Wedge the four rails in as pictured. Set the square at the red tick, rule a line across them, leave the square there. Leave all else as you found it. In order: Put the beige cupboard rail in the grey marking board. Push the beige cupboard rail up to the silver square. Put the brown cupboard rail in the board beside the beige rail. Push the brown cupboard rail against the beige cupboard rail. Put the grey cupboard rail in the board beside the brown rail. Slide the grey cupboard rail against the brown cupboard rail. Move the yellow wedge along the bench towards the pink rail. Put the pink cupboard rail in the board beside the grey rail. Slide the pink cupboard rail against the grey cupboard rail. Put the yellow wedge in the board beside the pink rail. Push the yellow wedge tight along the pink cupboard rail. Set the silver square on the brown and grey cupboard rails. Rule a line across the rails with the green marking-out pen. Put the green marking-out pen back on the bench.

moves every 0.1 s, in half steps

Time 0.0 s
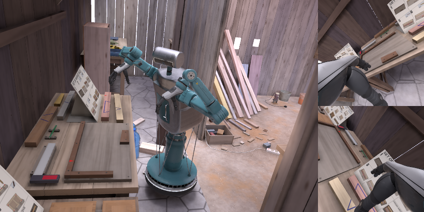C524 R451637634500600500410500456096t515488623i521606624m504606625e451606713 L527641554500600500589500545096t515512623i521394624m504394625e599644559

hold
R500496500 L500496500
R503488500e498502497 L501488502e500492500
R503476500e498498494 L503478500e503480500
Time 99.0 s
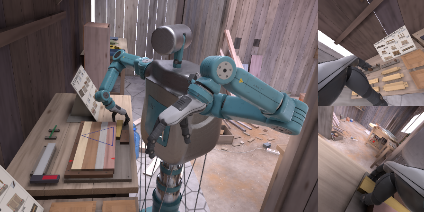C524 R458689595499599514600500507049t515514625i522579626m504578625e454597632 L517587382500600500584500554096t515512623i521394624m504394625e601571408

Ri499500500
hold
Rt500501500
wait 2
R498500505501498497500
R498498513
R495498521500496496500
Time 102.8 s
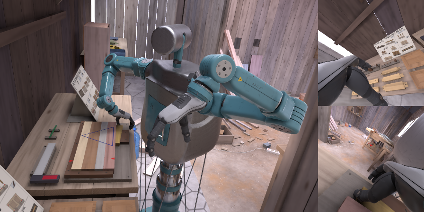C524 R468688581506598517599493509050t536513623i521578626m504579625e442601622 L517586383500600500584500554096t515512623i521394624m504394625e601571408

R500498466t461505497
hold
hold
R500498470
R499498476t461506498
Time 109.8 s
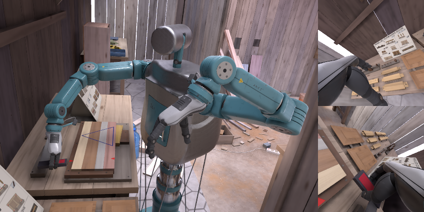C524 R408673467483598505532510406030t516523624i519568625m504568625e424598548 L517586382500600500584500554096t515512623i521394624m504394625e601571408

R578488558502450499500t502536486e485488562
R584496564502446499500e488496558
R586496568502444499500e491498557
R588498569502444499500e494500548
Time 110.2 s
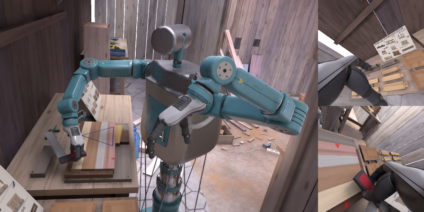C524 R426672480482598498566510426030t516523624i519568625m504568625e421596562 L517587382500600500584500554096t515512623i521394624m504394625e601571408

R587498567502444499500e497500547
R587500567502444499500e499500537
R586498565502444499500t501535486e500498530
R586498565502444499500e500498525
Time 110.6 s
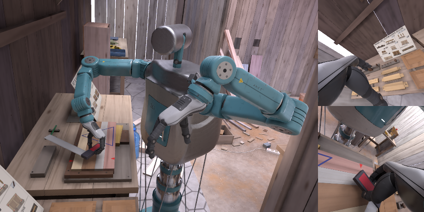C524 R444671494485598491590510458030t516523624i519568625m504568625e421596571 L517587382500600500584500554096t515512623i521394624m504394625e601571408

R585498566502444499500e500500518
R585500566500446500500e501502515
R580502562500448500500e501502506
R569510554503454501500e500504496
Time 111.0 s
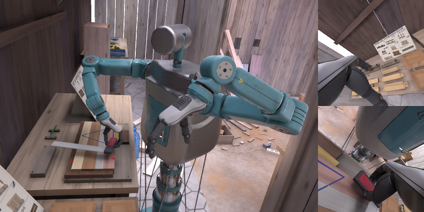C524 R462672508489598486599510496030t515524624i519568625m504568625e421596574 L517586382500600500584500554096t515512623i521394624m504394625e601571408

R556518543503462501500e499506489
R540522529500474500500
R524524519500484500500
R512520510
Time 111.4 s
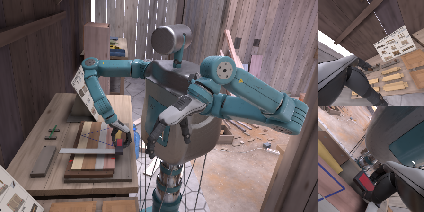C524 R470677514492599485599510513030t515524624i519568625m504568625e421598573 L517587382500600500584500554096t515512623i521394624m504394625e601571408

R504514503
hold
hold
R500500500
hold
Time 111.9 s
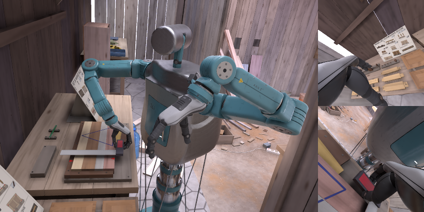C524 R470678514492599485599510513030t515523624i519568625m504568625e421599572 L517587382500600500584500554096t515512623i521394624m504394625e601571408

R500500500499500503500
R500502500
R499506498498498505500
R498514496500498509500
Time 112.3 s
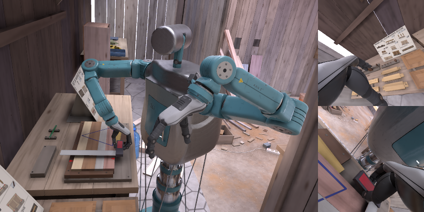C524 R470679514490598485598513514030t515524624i519568625m504568625e421600572 L517586382500600500584500554096t515512623i521394624m504394625e601571408

R498516496499498512500
R496514497
R493508499500498504500
R493506499
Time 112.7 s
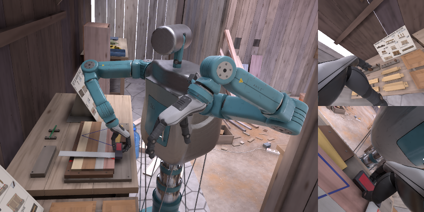C524 R468682513486598485597517515030t514524624i519569625m504569625e421600569 L517586382500600500584500554096t515512623i521394624m504394625e601571408

Rt501535487i501475492
R497502499
R496504500t501527491i501481494m500492497
Rt500509498i500493498m500497499
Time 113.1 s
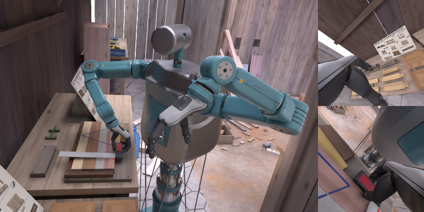C524 R468683513486598485597517515030t514524624i520569626m504570625e421601569 L517586382500600500584500554096t515512623i521394624m504394625e601571408

Rt501499500i499500500m500499500
R497500499t500498500i499501500m500501500
Rt500498500i499501500m500501500
R498500501500500500500t500498500i499501500m500502500
